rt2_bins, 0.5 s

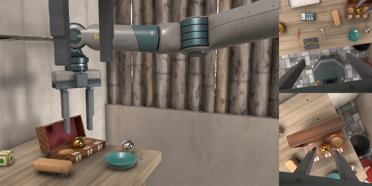R 773 -260 79, 0 0 -100, -60 -80 0, 56. L 584 -20 290, 0 0 -100, 0 -100 0, 128. Camera 313 408 303, 37 -92 -16, -93 -37 -1

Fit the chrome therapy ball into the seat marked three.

0 89 112 139 126 129 56 144 128 128 128 128 128 128 0
